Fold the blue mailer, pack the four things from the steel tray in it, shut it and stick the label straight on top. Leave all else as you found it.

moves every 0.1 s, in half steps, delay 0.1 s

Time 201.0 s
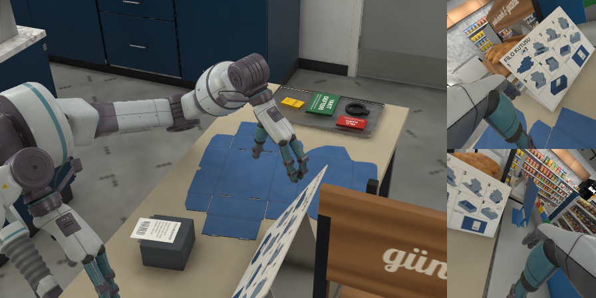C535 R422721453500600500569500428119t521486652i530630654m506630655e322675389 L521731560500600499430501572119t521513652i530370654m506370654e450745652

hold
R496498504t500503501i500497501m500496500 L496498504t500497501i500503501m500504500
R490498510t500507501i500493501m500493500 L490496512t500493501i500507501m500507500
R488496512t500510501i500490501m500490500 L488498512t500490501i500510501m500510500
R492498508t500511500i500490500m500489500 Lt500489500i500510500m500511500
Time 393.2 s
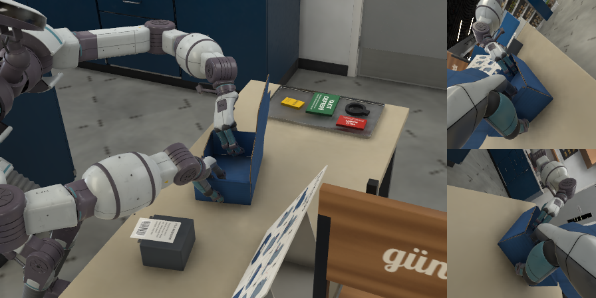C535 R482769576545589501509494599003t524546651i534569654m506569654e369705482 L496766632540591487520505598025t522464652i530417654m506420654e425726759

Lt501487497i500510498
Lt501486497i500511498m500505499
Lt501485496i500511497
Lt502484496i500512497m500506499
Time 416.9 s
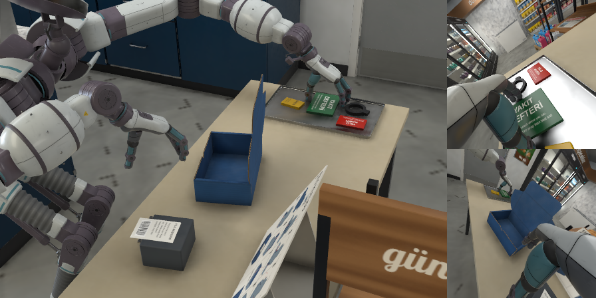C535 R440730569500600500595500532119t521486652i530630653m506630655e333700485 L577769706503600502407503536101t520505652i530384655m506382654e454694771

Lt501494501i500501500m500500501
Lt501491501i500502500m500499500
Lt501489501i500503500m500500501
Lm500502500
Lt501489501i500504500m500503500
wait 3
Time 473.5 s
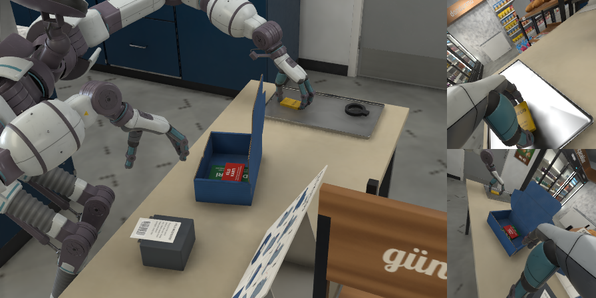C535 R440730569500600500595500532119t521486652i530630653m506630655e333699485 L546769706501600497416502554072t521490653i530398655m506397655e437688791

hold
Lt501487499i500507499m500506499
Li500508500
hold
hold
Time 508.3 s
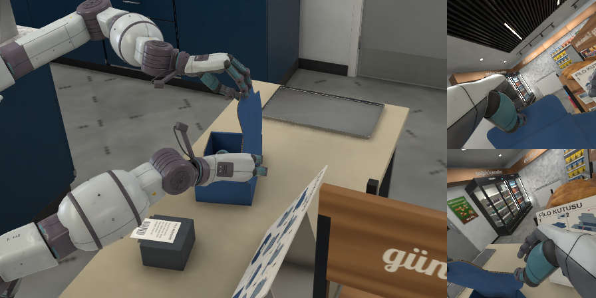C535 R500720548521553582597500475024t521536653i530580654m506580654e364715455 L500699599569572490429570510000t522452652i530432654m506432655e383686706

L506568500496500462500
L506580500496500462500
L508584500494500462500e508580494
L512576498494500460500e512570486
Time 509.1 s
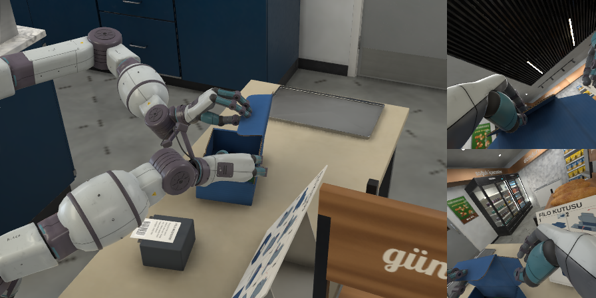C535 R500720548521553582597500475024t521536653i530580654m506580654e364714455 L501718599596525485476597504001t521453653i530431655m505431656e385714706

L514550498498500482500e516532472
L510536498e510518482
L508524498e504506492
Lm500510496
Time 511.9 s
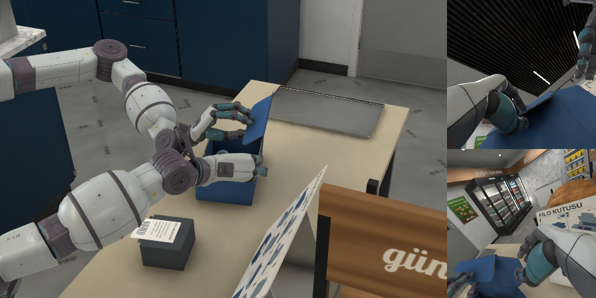C535 R500720548521553582597500475024t521536653i530580654m506580654e364714455 L503726598598510485490599502016t521460653i530424654m506423654e387721702

L462462506502500514500i500495500m500498500
L456452508502500516500
L456446508502500520500m500499500e474456538
L458444508504500524500i500500501m500499500e474448536
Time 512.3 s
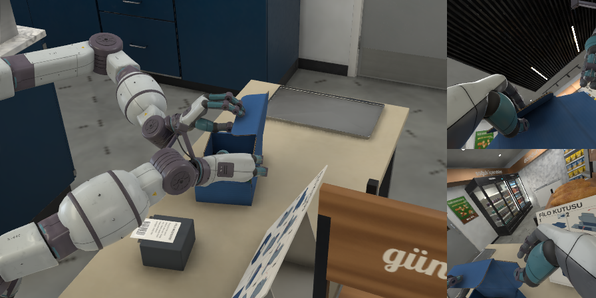C535 R500720548521553582597500475024t521536653i530580654m506580654e364714455 L495718599597520486481598503024t521464653i530419654m506421654e384717707

L462446514500500530500m500499500e470448538
L466454526496502536500e462452542
L474470542488504538500e456460544
L484490554482506536500e448472550
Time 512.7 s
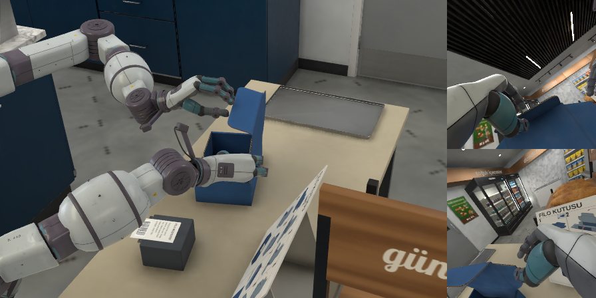C535 R501720548521553582597500475024t521536653i530580654m506580654e364714455 L487709603590540485460592502024t521464653i530419655m506420654e378707715

L494506560478506534500
L500508562478506534500
L500510562478506534500
L500508562478506534500
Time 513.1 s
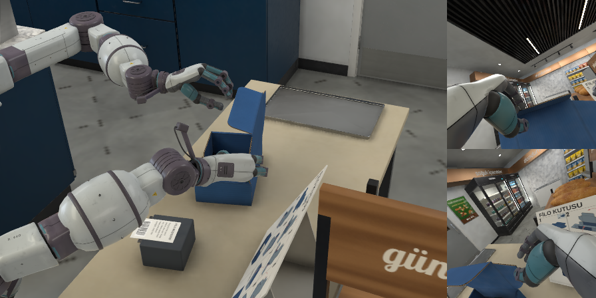C535 R501721548521553582597500475024t521536653i530580654m506580654e364714455 L486711615578557474439579492024t521464653i530420655m506420654e368703724

L498508562478506534500
L498510564478506534500e454482530
L498512564478506536500
L498510562476506536500
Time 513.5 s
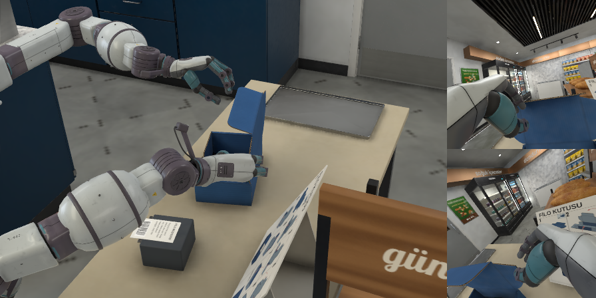C535 R501720548521553582597500475024t521536653i530580654m506580654e364714455 L485713626561569461422560484024t521464653i530420655m506420654e358701731

L504510562476506534500
L510512562478508534500
L526512554478512530500
L546510544478514524500
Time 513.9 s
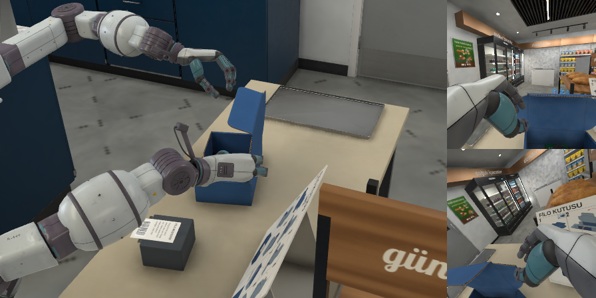C535 R501720548521553582597500475024t521536653i530580654m506580654e364714455 L485716638541574447409537481024t521464653i530420655m506420654e351699736

L560508536478516520500
L568508534478516520500e544504474
L570508534478516518500e552522468
L576508534478518518500e568540456
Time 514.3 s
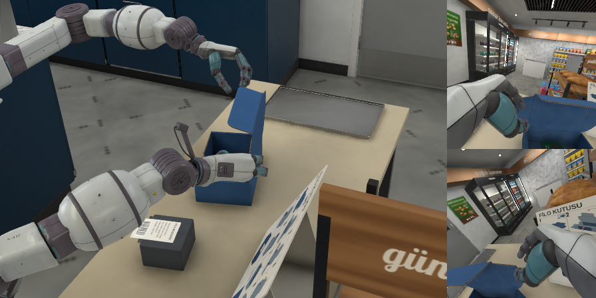C535 R501721548521553582597500475024t521536653i530580654m506580654e364714455 L497717645524570432403521487024t521464653i530420655m506420654e356698733

L582508536476520520500e580544442
L582510536474520520500e586540430
L578510534476518518500
L566510528480516514500
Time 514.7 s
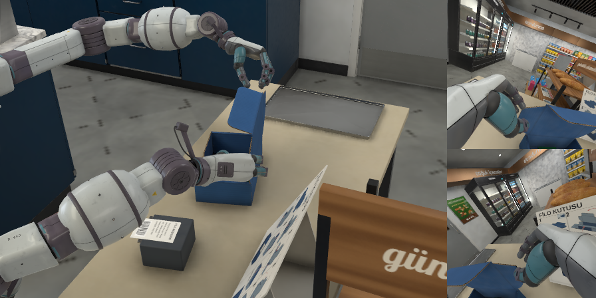C535 R501720548521553582597500475024t521536653i530580654m506580654e364714455 L512718652504559419400505499024t521464653i530420655m506420654e371706722

L538504516488510508500
L514502506
L500498504500498500500
hold
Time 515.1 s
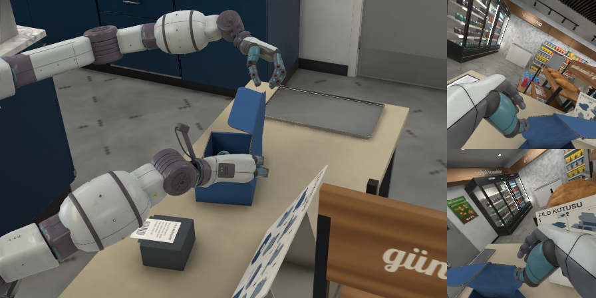C535 R501721548521553582597500475024t521536653i530580654m506580654e364714455 L519719654496553415400500505024t521464653i530420655m506420654e382709710

hold
hold
hold
L502500498
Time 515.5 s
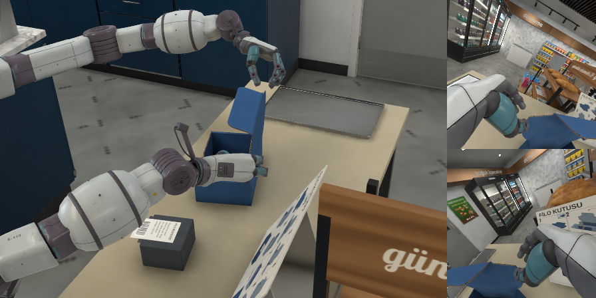C535 R501721548521553582597500475024t521536653i530580654m506580654e364714455 L519719655496553415400500504024t521464653i530420655m506420654e382709710

hold
hold
hold
R502512522 L494512480
R504522542 L490524460
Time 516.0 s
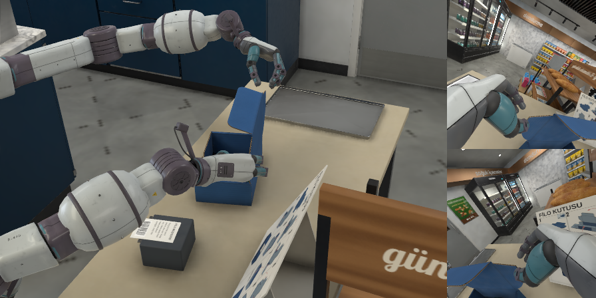C535 R501721548521553582597500475024t521536653i530580654m506580654e364714455 L519719654496553415400500504024t521464653i530420655m506420654e382709710

R506530554 L492530454
R510526546 L496524462
R506518528 L498522464
L498520466e504502498
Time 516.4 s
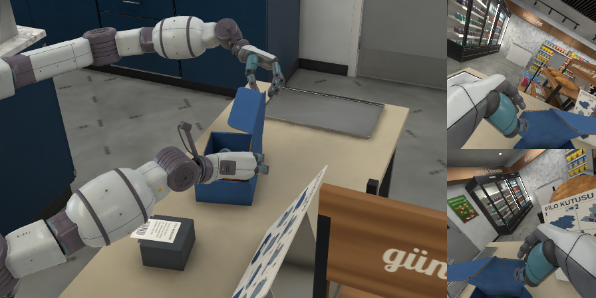C535 R502725557521553582597500475024t521536653i530580654m506580654e367717460 L518724647497553415400500504024t521464653i530420655m506420654e381712711

R500500498e500492498 L498512478
hold
L500500500
hold
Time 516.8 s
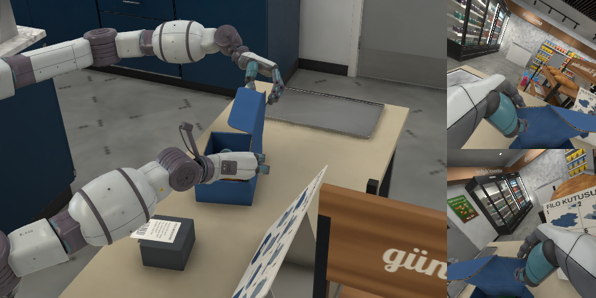C535 R502726558521553582597500475024t521536653i530580654m506580654e367716460 L517726642497553415400500504024t521464653i530420655m506420654e381712711

hold
hold
hold
L498498500
hold
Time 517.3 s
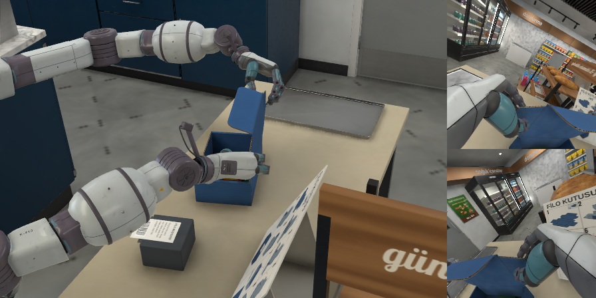C535 R502726558521553582597500475024t521536653i530580654m506580654e367716460 L517727642497553415400500504024t521464653i530420655m506420654e381712711

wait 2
Rt500502500i500499500m500499500 Lt500497500i500503500m500501501
Rt500505500i500496500m500496500 Lt500494500i500506500m500504501
Li500506500m500505500
Rt500505500i500495500m500496500 Lt500495500i500506500m500506500
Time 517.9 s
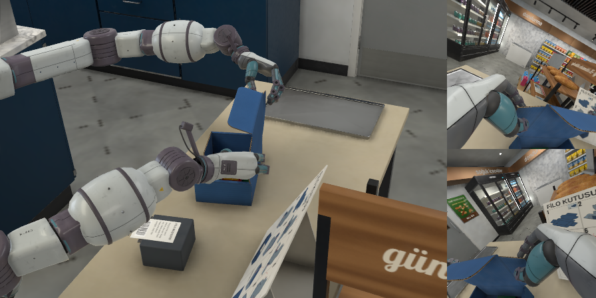C535 R502726558521553582597500475021t521538653i530579654m506579654e367716460 L517726642497553415400500504020t521462653i530422655m506421655e381712711

Rt500504500i500495500m500495500 Lt500495500i500506500m500506500
Rt500504500i500495500 Lt500495500i500506500m500505500
Rt500504500i500495500m500495500 Lt500495500i500507500m500506500
Rt500504500i500495500m500495500 Lt500495500i500506500m500506500
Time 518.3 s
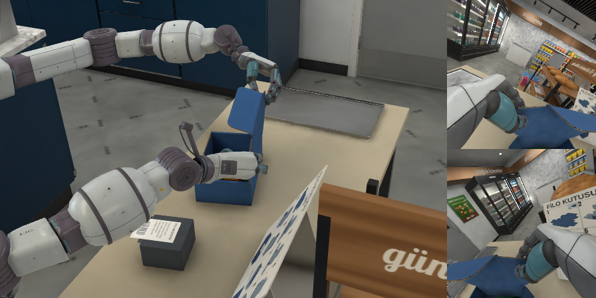C535 R502726558521553582597500475009t521543653i530573655m506573654e367716460 L517726642497553415400500504006t521455654i530430655m506428655e381712711

Rt500504500i500495500m500495500 Lt500495499m500506499
Rt500505500i500495500m500495500 Lt500496499i500504499m500501499
Rt500501500i500499500m500499500 Lt501491497i500506497m500502498
Rt501506498i500497498m500499499 Lt502486495i500509496m501504498
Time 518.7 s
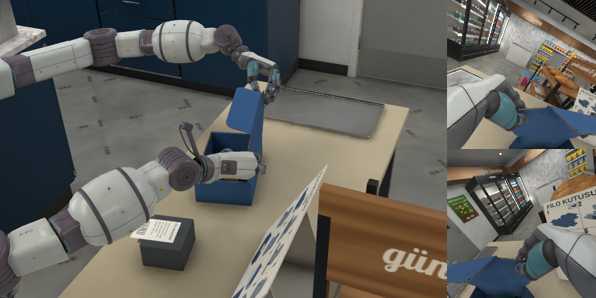C535 R502726558521553582597500475001t521547654i530567655m506568655e367716460 L517726642497553415400500504000t521453654i530434656m506432655e381712711

Rt501511496i500494497m500497498 Lt502485495i499509496m501504498
Rt501514495i499492497m500496498 Lt502485495i499511496m500506498
Ri499492497
Ri499491497m501495498
hold
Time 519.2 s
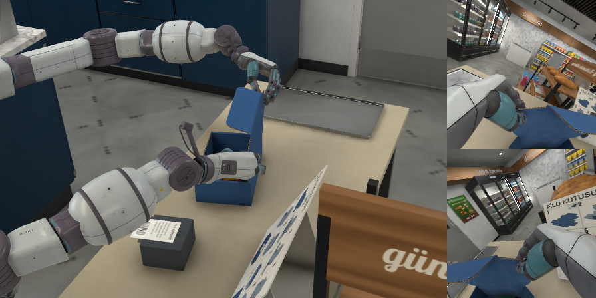C535 R502726558521553582597500475000t521549653i529567654m505568654e367716460 L517726642497553415400500504000t521452653i530435655m505433655e381712711

hold
R496502500500516502500 L496500502500484500500
R490502502500530502500 L490500502500468502500
R484500504498540500500 L482500502502460500500
R484502506498540500500 L482500502502460500500
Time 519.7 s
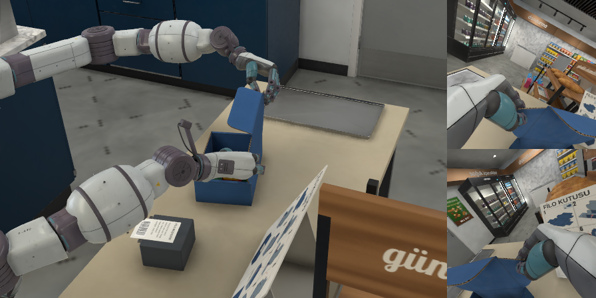C535 R502726558529553580594501466000t522548653i529566654m506568655e367715459 L517726642505553415400500494000t521452653i530435655m505432655e377711715

R484502506500538500500 L482502500500462500500
R484502508500534500500 L482502500500466500500e464454530
R480502510500530500500 L478502498500468500500
R478502512500530500500i500493497m500493496 L474502496500470500500i500509497m501508496
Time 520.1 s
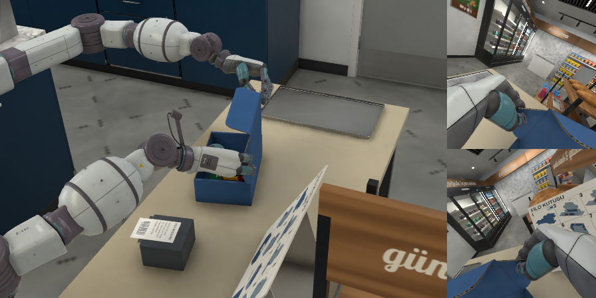C535 R499726559548553570582500443000t521548653i529566654m506569655e367718460 L514726642526553420405500469000t521452653i530435655m505431656e369703723

R476502514500530500500e514506520 L472502494500470500500
R470502524500532500500e520502530 L466502488500468502500e482500514
R462504536498536502500e528502546 L458502478500464502500e488504510
R462504550498540502500e538504566 L454502466500460500500e496506500
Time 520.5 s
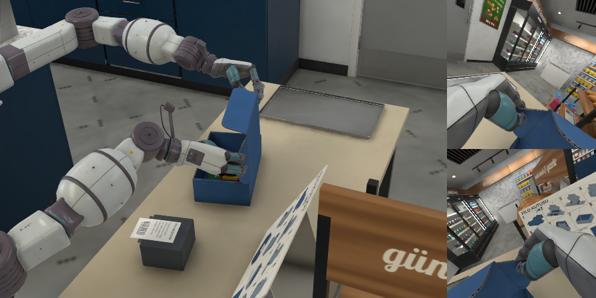C535 R495726561562552558568500427000t520549653i530566654m506571655e369720463 L509727642543553427414500450000t521452653i531435655m505431656e364700727

R466506558500540502500e544502580 L456502458500460500500e514508490
R476506560500538502500e547498590 L464502454500462500500e530504478
R486508556498536502500e545496596 L474504452500464500500i498512495m501504498e542500468
R494508548498530502500m500496499e536496586 L482504454502470500500
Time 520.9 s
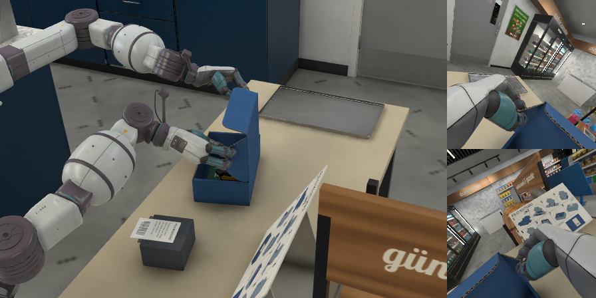C535 R488726569576552539546500411000t522549653i530568655m506567653e376721477 L500727636561552441431500428000t522452653i531433656m506434654e364702727

R498508538498522502500 L490504462502478502500
R500506524 L496504474
Rt500514495i500489496m500499499 Lt500485495m500501499
R502506510 L502504488500502502500
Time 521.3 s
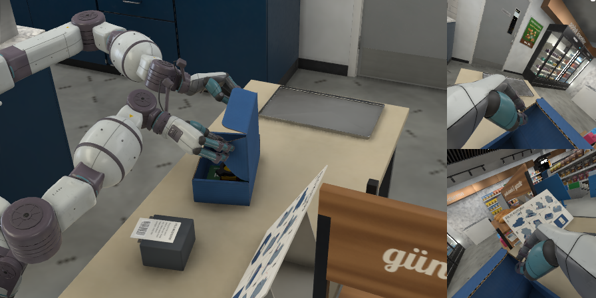C535 R487726575582552526530500405000t523548653i530569655m506565653e382721490 L498727631571552452444500417000t523453654i529431656m506435654e371701721

R502506508500498502500
L502504490
hold
R498510510t498512496i499489497m500500501 L496508490t499487495i500514495m500501500
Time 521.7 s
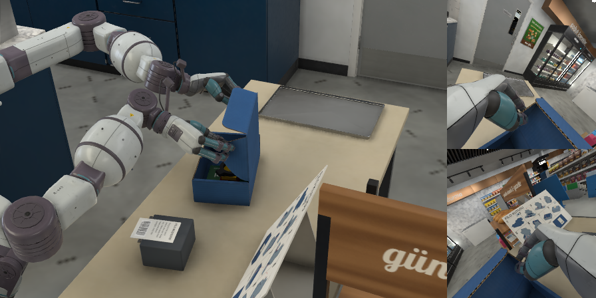C535 R487726575582552525529500404000t523548653i530570655m506565653e382721490 L498727631571552453445500417000t523453654i529431656m506435654e371701721

R484520512t498510497i499490497 L482518492t499488496i500513496m499500500
R470532514t497509497i499491497m500501501 L470528494t499490496i500512496
R466542516500494502500e492520486 L464538494500506502500t499490497
R468548514500492500500t498509497 L468546494498508500500t499491497
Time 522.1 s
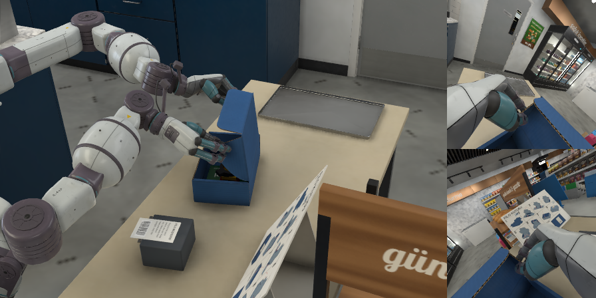C535 R484728575582551525529500404001t522547654i530570655m506566654e381723489 L495728631572551453445501417001t522453653i529430656m506434654e370702723

R472550510500494498500t498508497i500491497 L470548496498506500500i500513496m500499501
R476554510500494500500 L474554498498506500500
R482554508500494502500t499508498m500499499e490526488 L480554500t500492498m501501500
R486554504500492502500t500508498e488526486 L486554502500506504500m501502499
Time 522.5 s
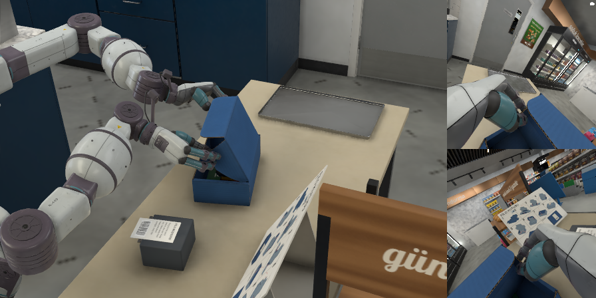C535 R477736577583549527531500405002t521546653i530571655m506567654e379728486 L488736632572549451443501418002t521453653i530428657m505433655e365706726

R486548500e484544488 L488548504500506502500
R488544498500496502500e482558494 L492544504498504500500
R496530502 L496532502
R502514504t502508498
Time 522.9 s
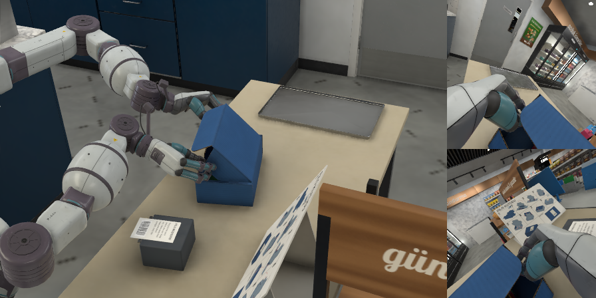C535 R474744576583548528532500405002t520546654i530570655m506566654e376736484 L485744633572548449442501419002t520455654i530430657m506434654e362709729

hold
R502506504500496502500
hold
hold
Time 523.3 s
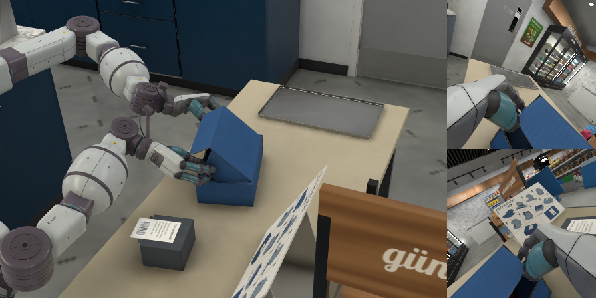C535 R474745576583548529533500405002t520546654i530570655m506566654e376738484 L484745633572547449442500419002t520455654i530430656m506434654e362709729

Lt502491498i499510497m499500500
Lt501496499i500505499m499500500
Lt500501500i500500499m501500500
Rt503509498 Li500499500m501499500
hold
L504504498t500501500m500498500
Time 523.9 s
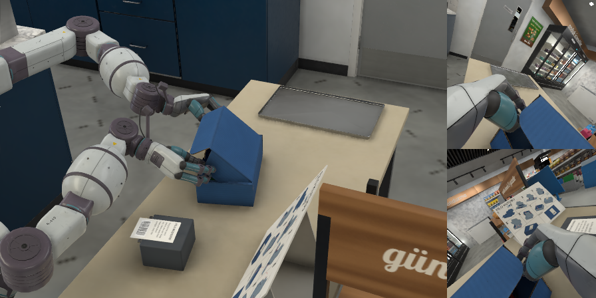C535 R474745576583548529533500406002t520546654i530570655m506566654e375738484 L484746633571547448441500419004t520456654i531428657m507434654e362709729

Lt500502500i500499499m500497500
Lt500506500i500495499m500494500
Lt501508499i499488499m500492500
Lt501508499i499493497m499494500
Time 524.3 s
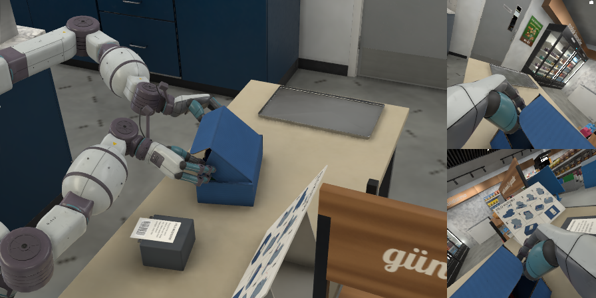C535 R474745576583548529533500406002t520546654i530570655m506566654e376738484 L485746633571548448441500419012t520459654i531425656m507429654e362709729

Li499499498
Lt501502499i500504499
Lt501498500i500504501
Lt500497500
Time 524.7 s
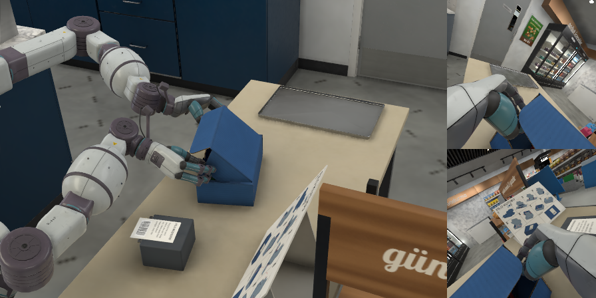C535 R474745576583548529533500406002t521546654i530570655m506566654e376738484 L485746633571548448441500419022t521465653i530422654m506424654e362709729

hold
Lt500498500
hold
Rt503509497
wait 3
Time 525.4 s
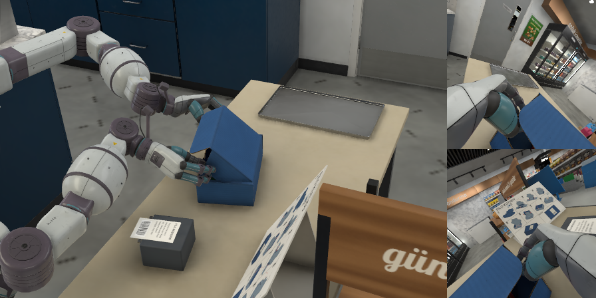C535 R474746576583548529533500406002t521546654i530570655m506566654e376738484 L485746633571548448441500419017t521462653i530424655m506424654e362709729

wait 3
L502502502
Lt500500501
hold
Lt500499500
Lt500498500
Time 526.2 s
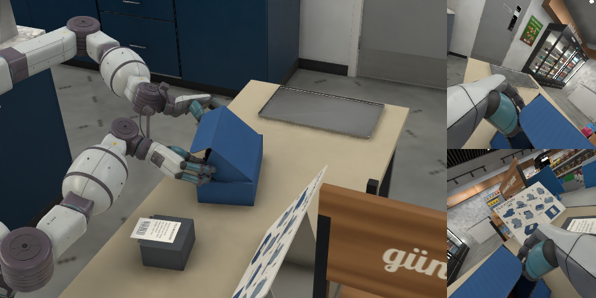C535 R474746576583548529533500406002t522546654i530570655m506566654e376738484 L485746633571548448441500419017t521462654i530424655m506424654e362709729

L492500502t500501500i500498500m500497501
L468498508t500505500i500494500m500494500
L446494516500502500500t500509500i500491500m500491500e460494526
L434488524502508502500t500510500i500490500m500490500e442486536
L440482530504516506500t500511500i500489500m500489500
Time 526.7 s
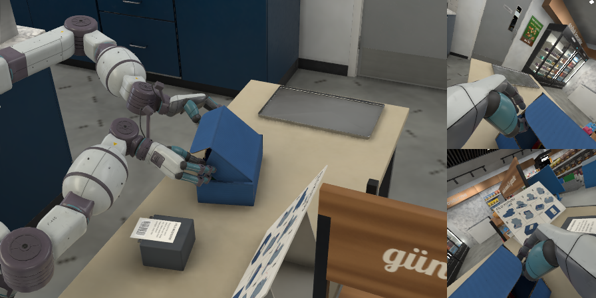C535 R474746576583548529533500406002t522546654i530570655m506566654e376738484 L479746635571548448441500419027t521466654i530418655m506419654e358709731

L458478536508526508500t500511500i500489500m500489500
L476470538510532510500t500511500i500490500m500489500
L486468540510536512500m500493500
L488464536512536512500
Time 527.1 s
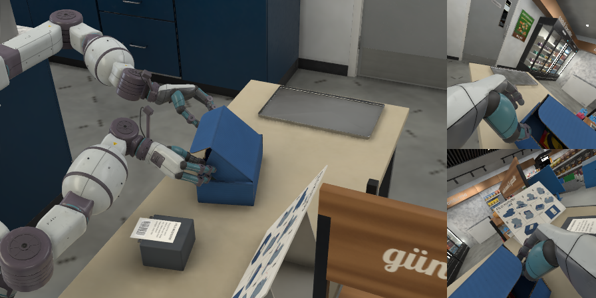C535 R474746576583548529533500406002t522546654i530570655m506566654e375738484 L470742641560554441429501429054t521479654i530405655m506405655e343706740

L494462526514536512500
L502456510518532512500i500499500
L512452488522528512500
L516452472526526512500
